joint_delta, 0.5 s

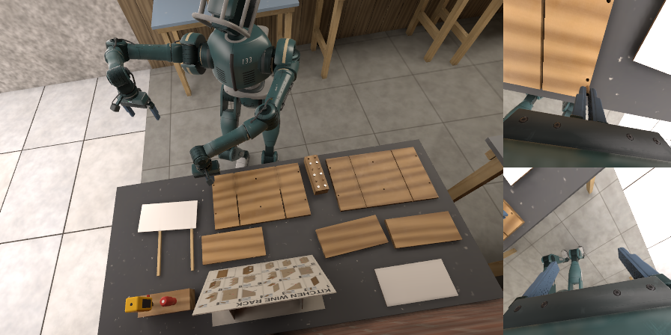R joints 127 66 -104 105 -70 105 41, 400 -334 286, 1 1 -100, -1 -100 -1, 110. L joints 89 -4 -98 50 -85 83 74, 549 -40 70, 0 0 -100, 35 -94 0, 6. Torso joints 351. Base. Camera 997 333 1105, -45 -17 -87, -21 97 -8

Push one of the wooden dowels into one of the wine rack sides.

L487490496480495490490494 B500500500
